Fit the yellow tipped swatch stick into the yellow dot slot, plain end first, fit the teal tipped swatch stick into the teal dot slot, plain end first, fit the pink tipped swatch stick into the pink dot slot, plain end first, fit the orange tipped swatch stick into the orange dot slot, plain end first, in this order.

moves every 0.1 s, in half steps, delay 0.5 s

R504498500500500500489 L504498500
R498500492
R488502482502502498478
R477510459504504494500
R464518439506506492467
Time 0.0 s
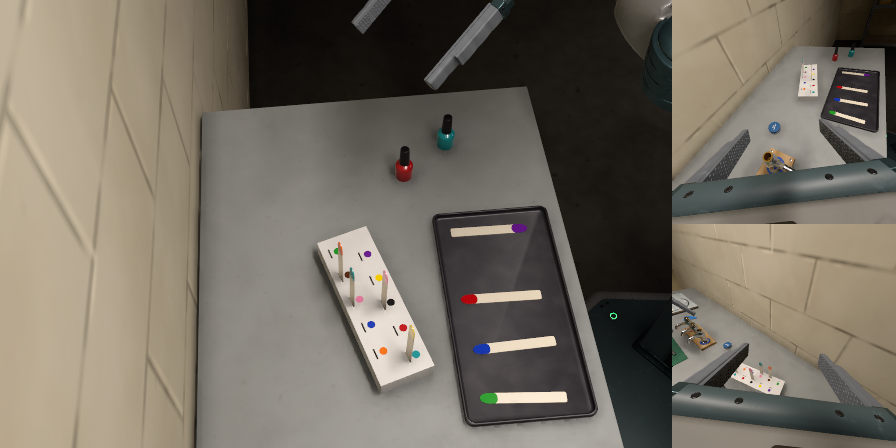C558 R513691434434549443437505577128e587691546 L535736298451562561580505559128e643735264

R462528425508508490500
R468534423508510488500
R478536425508510488490
R486536434508508488500
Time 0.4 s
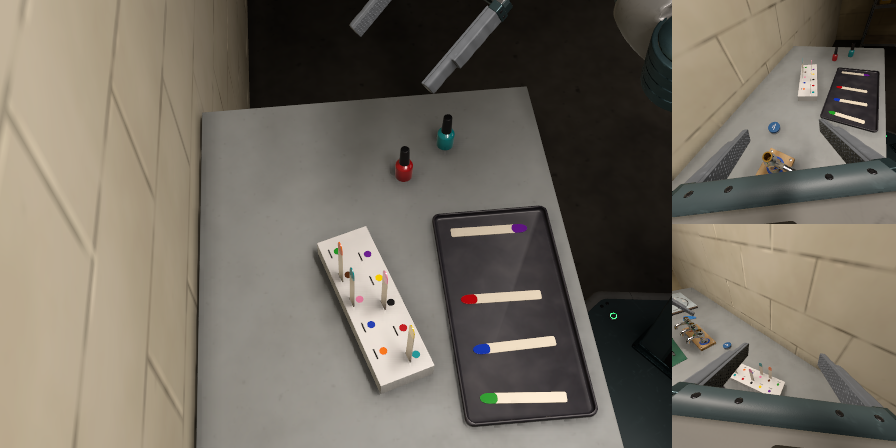C558 R510692430434551444438505578127e582689544 L536736298451562561580505559128e643735264

R493534446506508490500
R499534454506508490500
R503532458506508490500e370598363
R505534454508508490489e393570371
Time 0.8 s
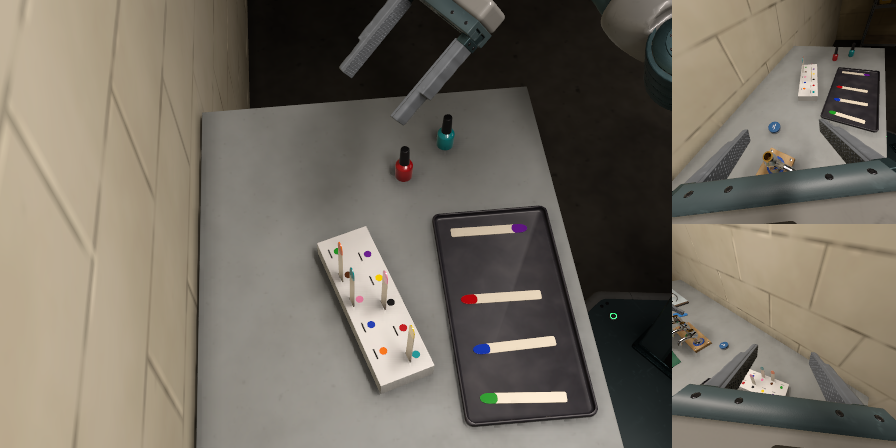C558 R505697419435557450442505581085e556688532 L535736297451562561580505559128e643735264

R512548438510510486500e408540364
R520564423514514484489e414512354
R530576411517516480500e422494350
R536580409517516480489e438480362
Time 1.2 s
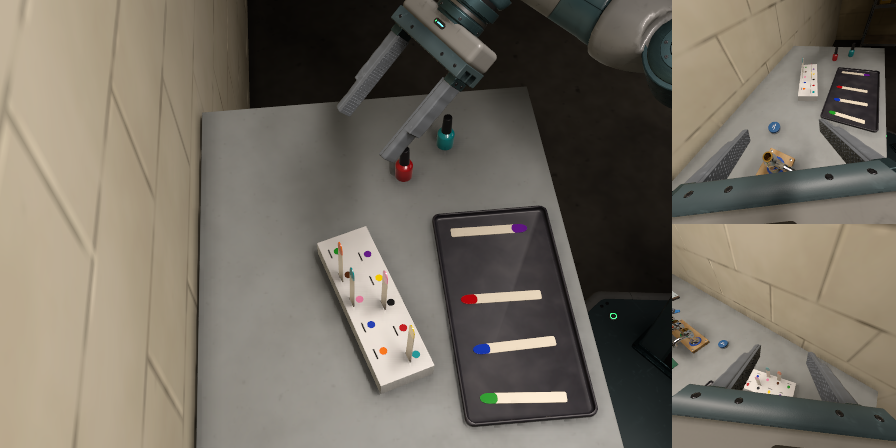C558 R504704410437563455446506584085e530704511 L536736298451562561580505559128e643735264

R542582413515514480500e453472377
R546584417514514482489e463470387 Le494500502
R550586419512512482500e471468393
R550586421510510484489e479466395
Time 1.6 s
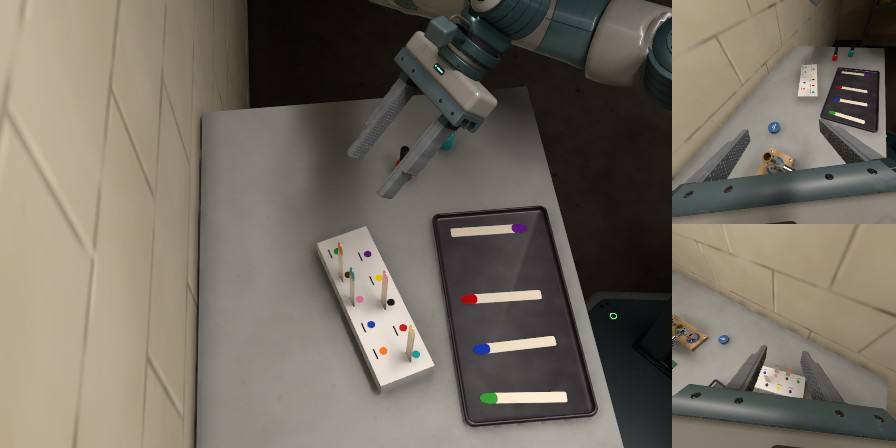C558 R507716396441573466454504588052e515708487 L536736297451562561580505560128e643735264

R544586425e486466416
R538582435e492470432
R525570453500500498500e495476456
R515556470e499482474
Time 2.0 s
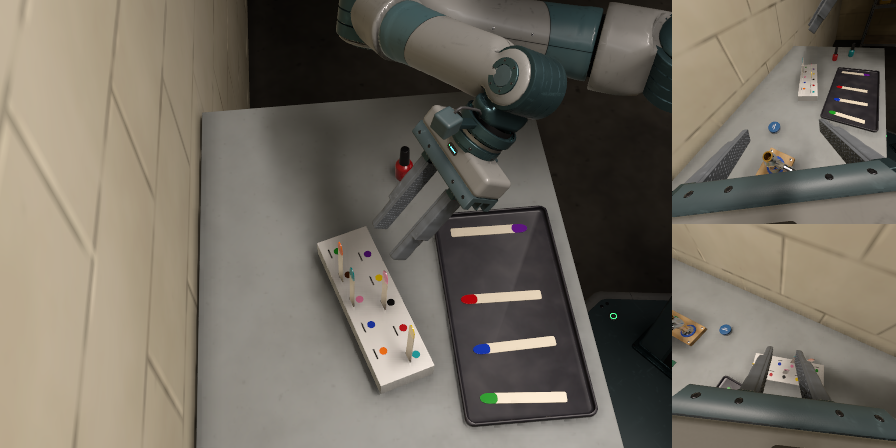C558 R513729383446581476461501592041e508703467 L536736298451562561580505559128e643735264

R506538486e500492490
R502524494e500498500
R500512498e500506502
L502498500
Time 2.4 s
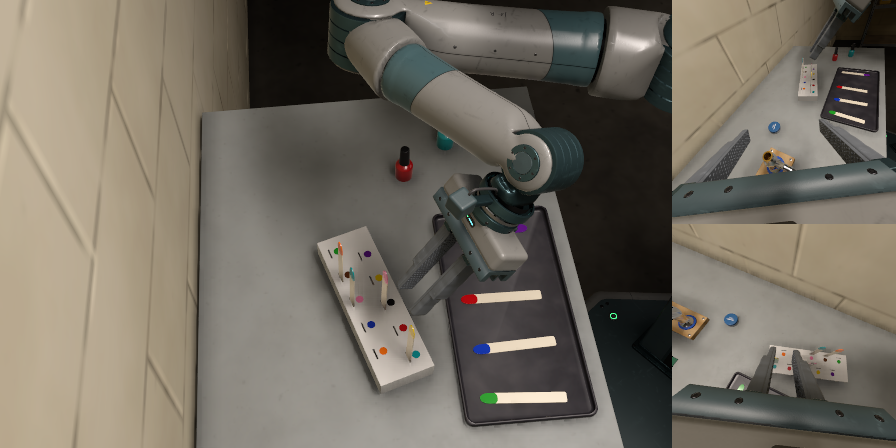C558 R520744371449584480463499593030e506697454 L536736297451562561580505559128e643735264

hold
hold
hold
hold
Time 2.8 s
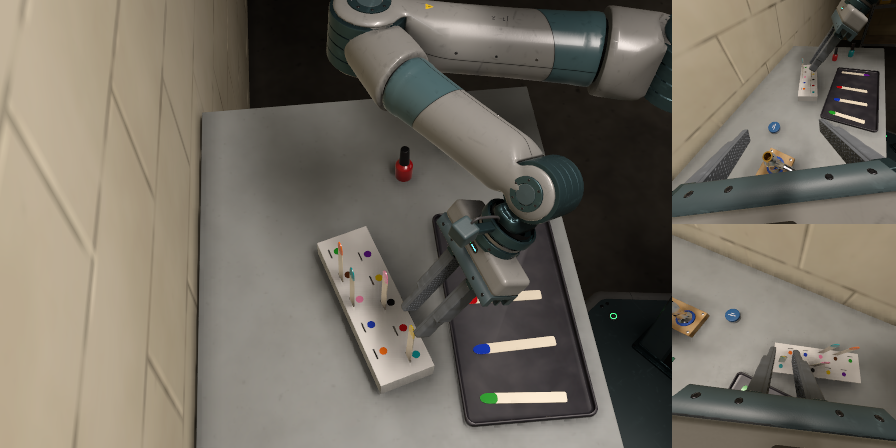C558 R520749369449584480463500593030e506696452 L536736298451562561580505559128e643735264

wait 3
R506498502
hold
hold
R504496500
hold
hold
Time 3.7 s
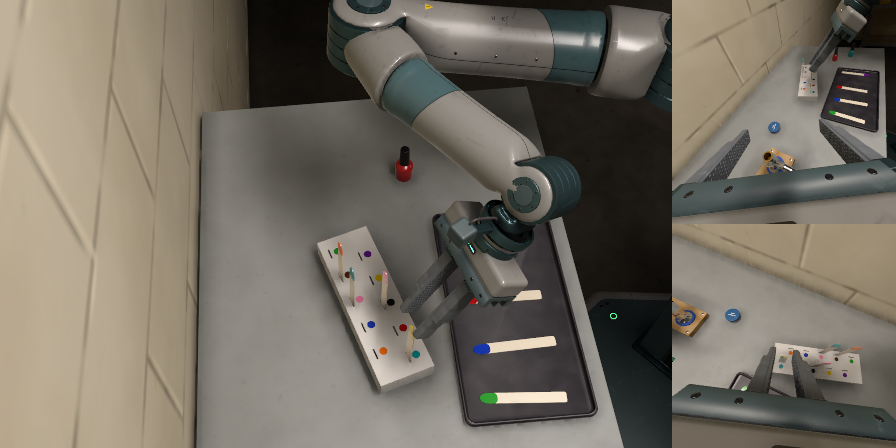C558 R520749369450584480463500593030e506697453 L536736297451562561580505559128e643735264

R502498500
L502494500
R502500500e500498498 L502488500e496490502
Re498496498 L502480500e498482502
Re498492498 L504474502e498476502
Re498490498 L504470502e498472502
Re498488498 L504466500e498468502
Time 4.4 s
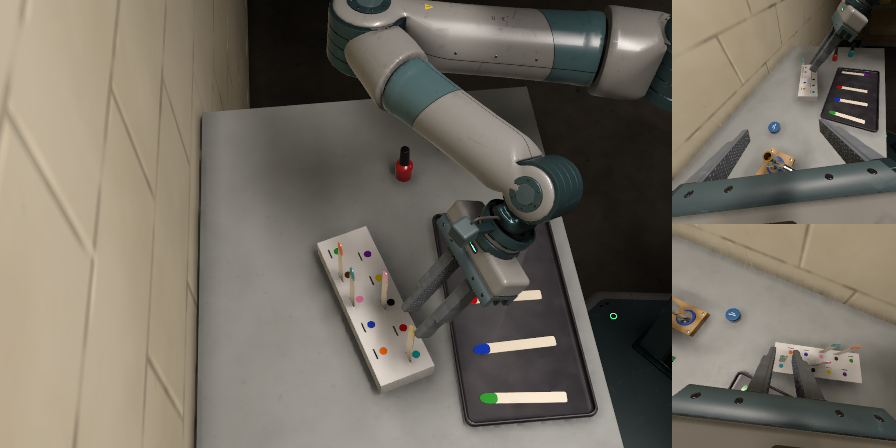C558 R520749369450584480463500593030e506696452 L536736297451562561580505559128e643735264

Re498486498 L502460500e496460502
Re498486498 L502454500e496456502
Re500484498 L502450500e496452502
Re500484498 L504448500e496450502
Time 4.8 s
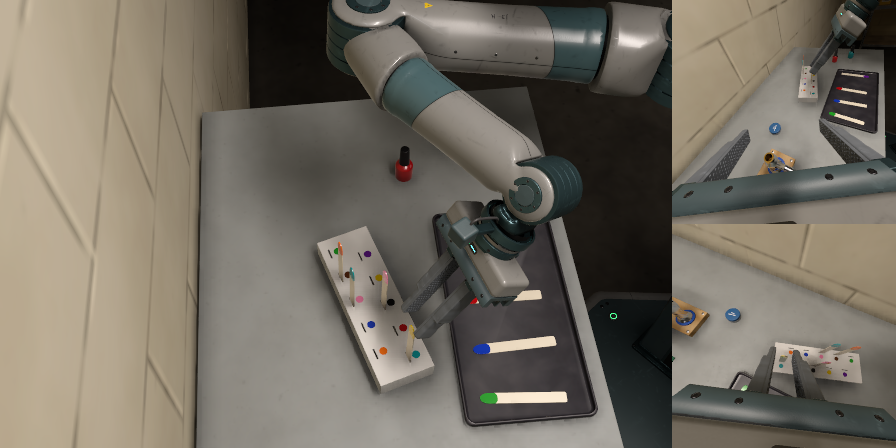C558 R520749369450584480463500593030e506695452 L536732298451562561580505559128e643732264

Re500482498 L504446500e498448502
Re500482498 L504444502e498446502
Re500480498 L502442502e496444502
Re502480498 L502442502e496446502
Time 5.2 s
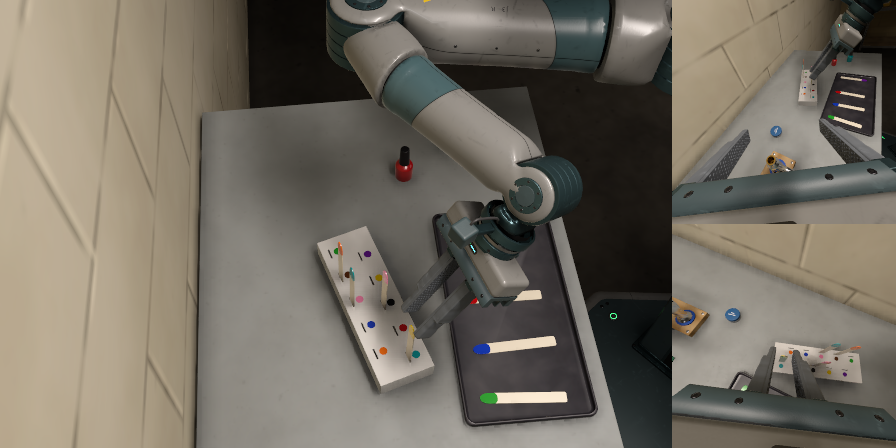C558 R520749369450584480463500593030e506692452 L535726297451562561580505559128e643724264

Re502480498 L502442500e496446502
Re502480498 L504444500e496448502
Re502480498 L504446500e496448502
Re502480498 L504448500e496450502
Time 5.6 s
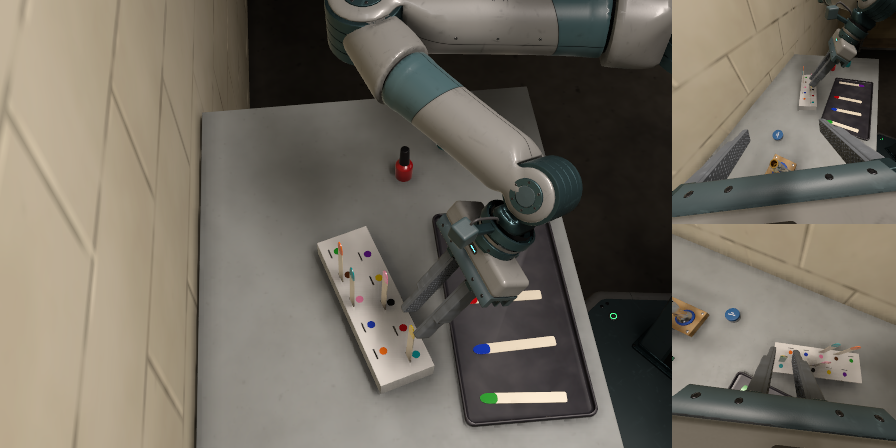C558 R520749369449584480463500593030e506689452 L536716297451562561580505559128e643715264

Re502482498 L502452500e498452502
Re504482498 L502456500e498456502
Re504482498 L502462500e498460504
Re502484498 L504466500e498466504
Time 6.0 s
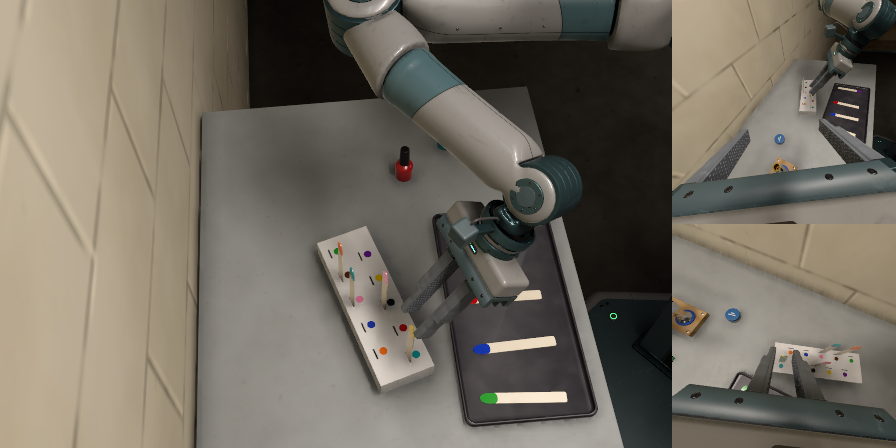C558 R520749369450584480463500593030e506685452 L536707297451562561580505559128e643706264

Re502486498 L504472502e498472502
R502496502e502492498 L504478502e496480502
Re502494498 L502484500e496484502
L502490500
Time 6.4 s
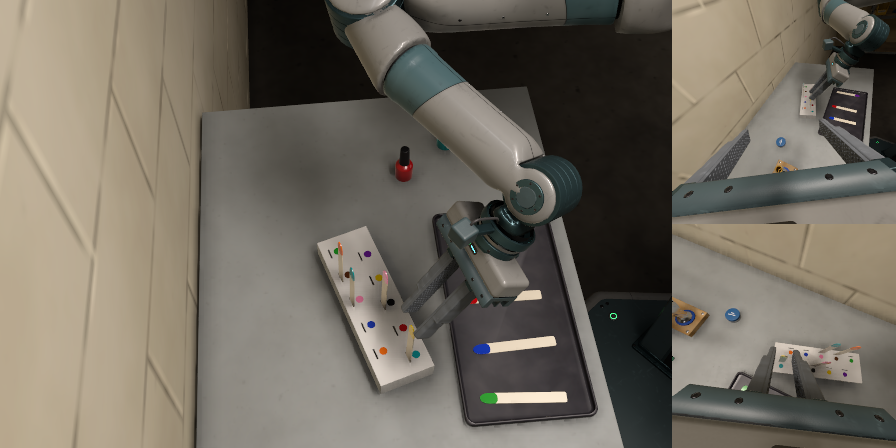C558 R520749369450584480463500593030e507682452 L535700297451562561580505559128e643698263

hold
R504498500
hold
hold
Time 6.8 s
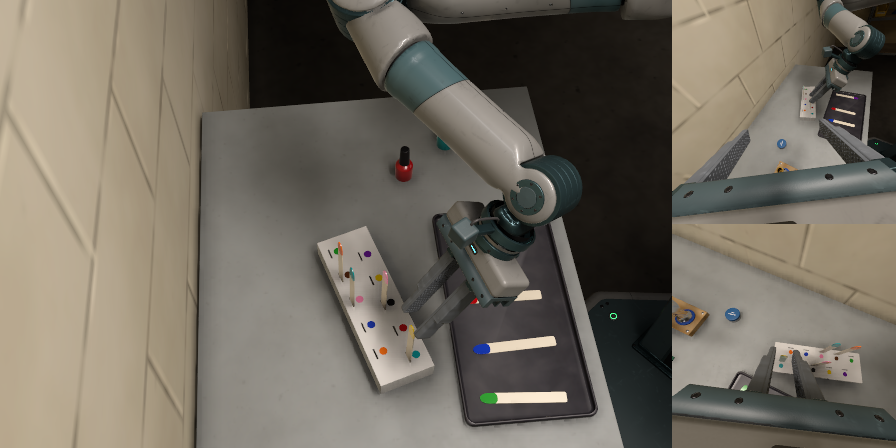C558 R520749369450584480463500593030e507680452 L536696297451562561580505559128e643694264

R500508500
R496520502500500498500
R492538502502500498500
R490548500502500496500
R490550498
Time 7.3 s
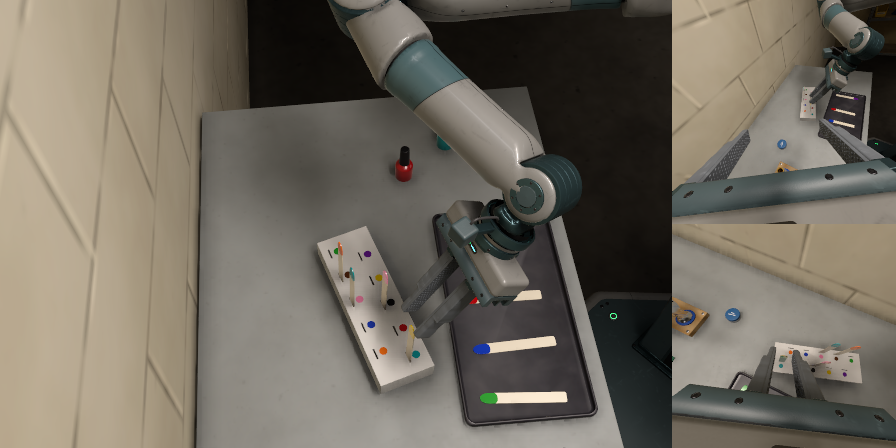C558 R520749369450584480463500593030e507680452 L535695297451562561580505559128e643694264

R492542498
R496526498
R500512498
hold
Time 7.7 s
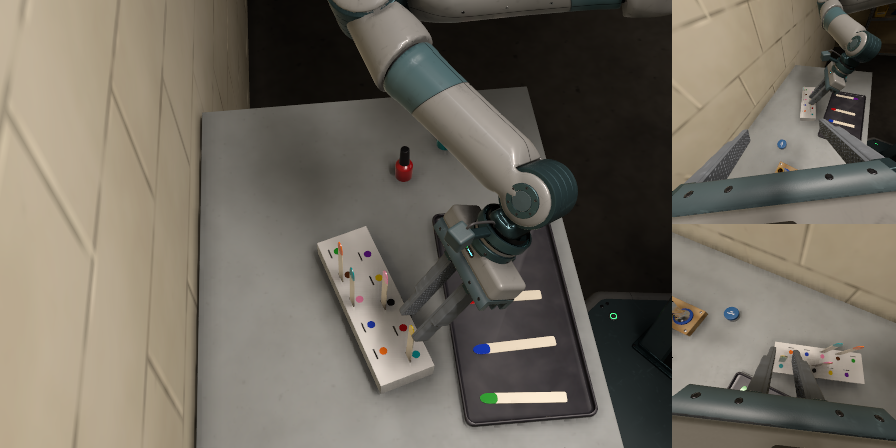C558 R519753369450585481463500593030e508682453 L535695297451562561580505559128e643694264

hold
hold
R502498502500500500470
hold
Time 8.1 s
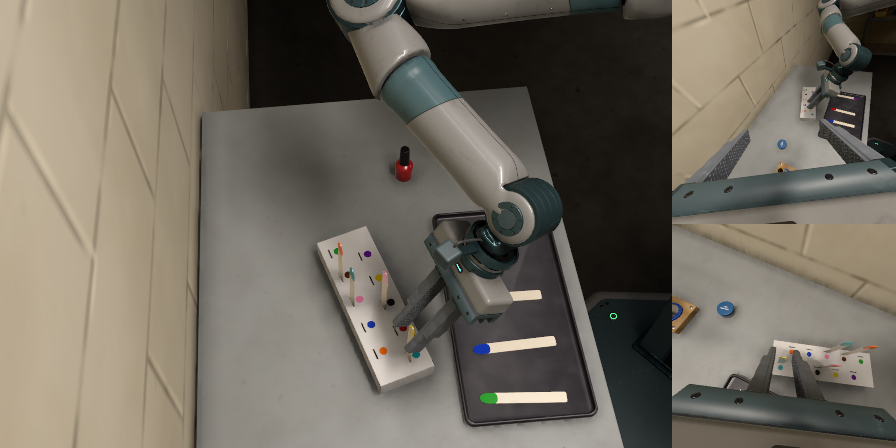C558 R517761369451585481463500593030e508686453 L535695297451562561580505559128e643694264

hold
hold
hold
hold
R502484500e496484494
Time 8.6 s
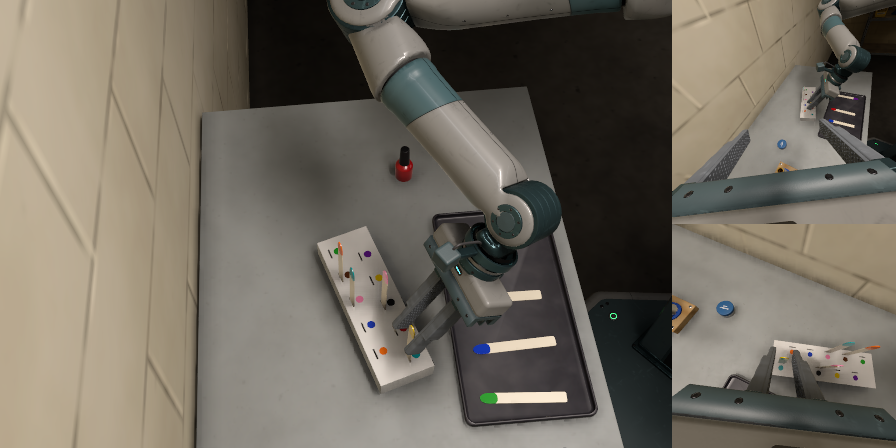C558 R517761369451585481463500593015e508686454 L535695297451562561580505559128e643694264

R502470500
R502456500
R504448500
R504434500
R504418500
R502402500e492444500
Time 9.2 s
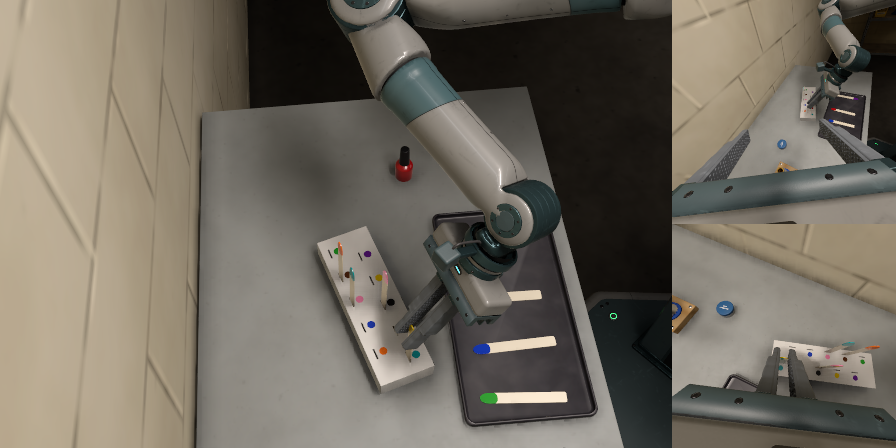C558 R517760369451585481463500593015e508684453 L535695297451562561580505559128e643694264

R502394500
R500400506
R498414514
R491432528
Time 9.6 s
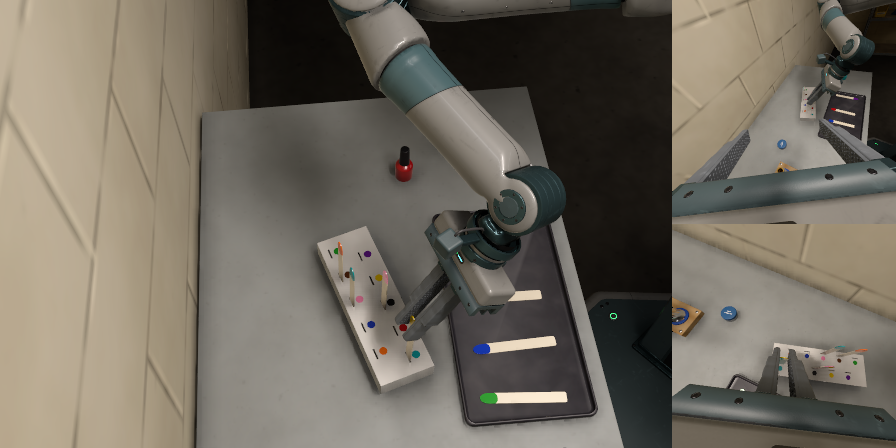C558 R517749369451585481463500593015e507679454 L535695297451562561580505559128e643694264

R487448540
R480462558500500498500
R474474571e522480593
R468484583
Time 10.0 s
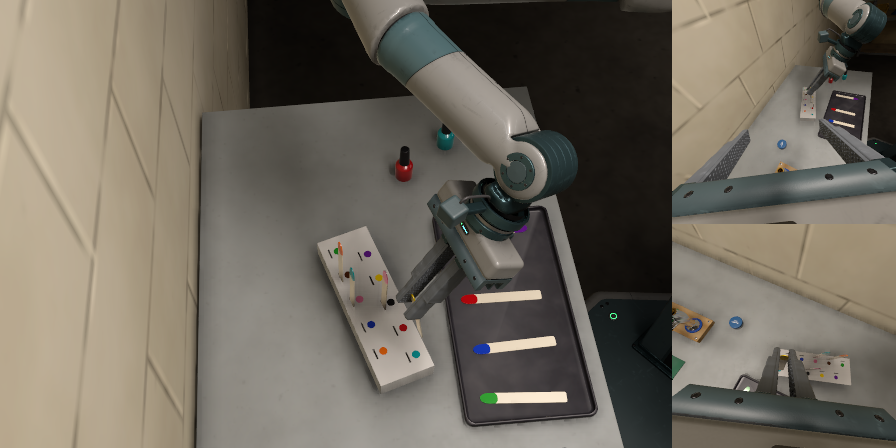C558 R517732370451585481463500593015e506669455 L535695297451562561580505559128e643694264

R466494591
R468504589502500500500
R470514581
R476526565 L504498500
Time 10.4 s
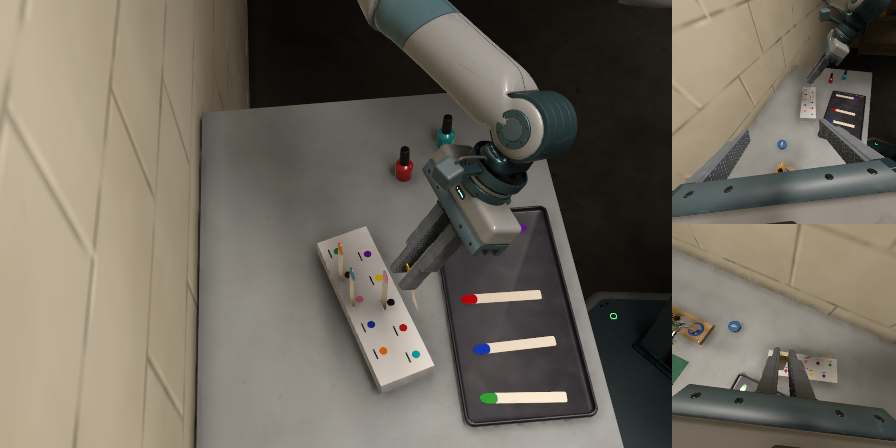C558 R514725376452586481463500593015e508665467 L535695297451562561580505559128e643694264

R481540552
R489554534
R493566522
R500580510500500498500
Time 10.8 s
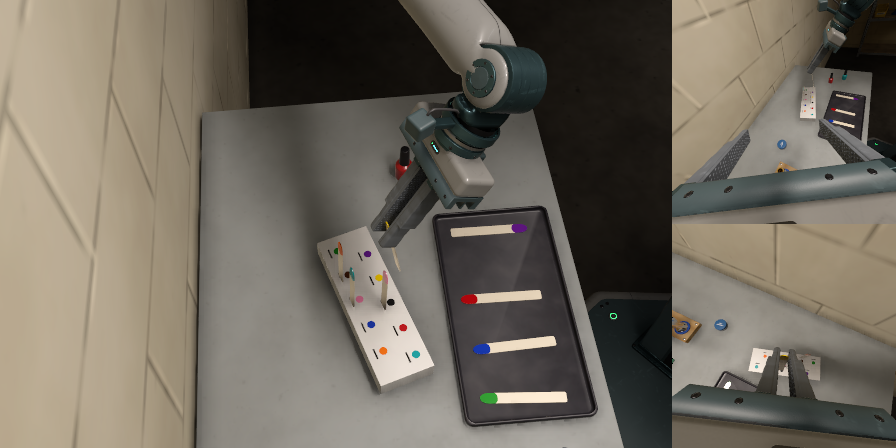C558 R507725393452586481463500593015e515664487 L535695298451562561580505559128e643694264

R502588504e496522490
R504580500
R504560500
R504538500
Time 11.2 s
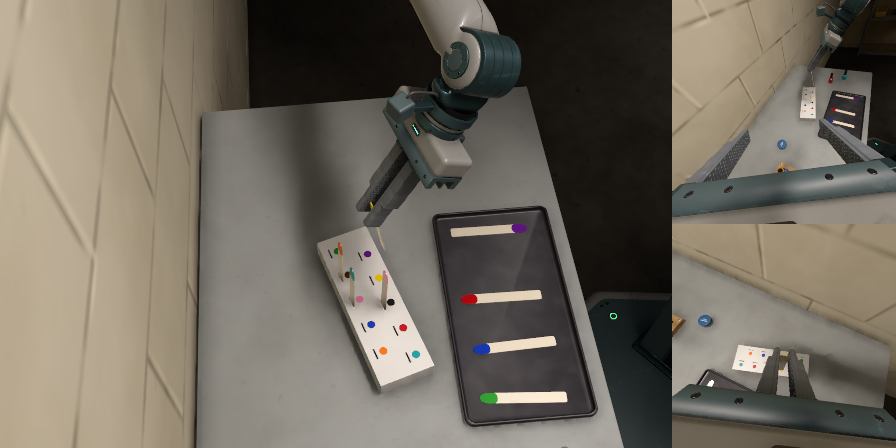C558 R504734400452586481463500593015e520667496 L536695298451562561580505559128e643694264

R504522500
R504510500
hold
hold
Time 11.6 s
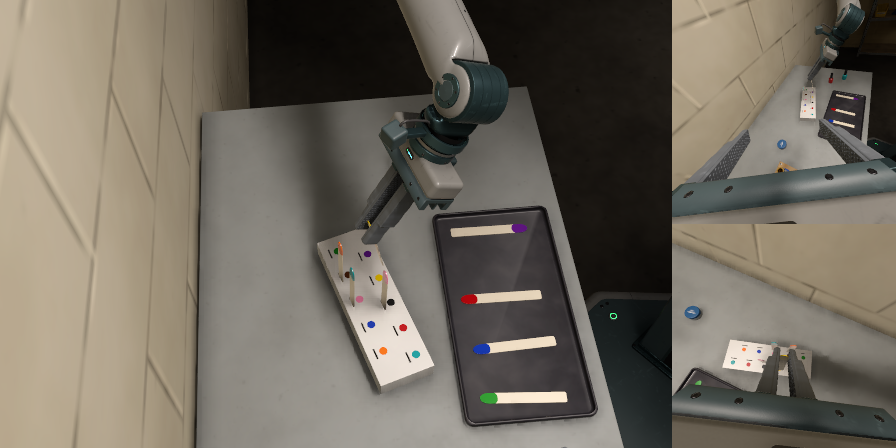C558 R504747401453586482463500593015e519671495 L535695298451562561580505559128e643694264

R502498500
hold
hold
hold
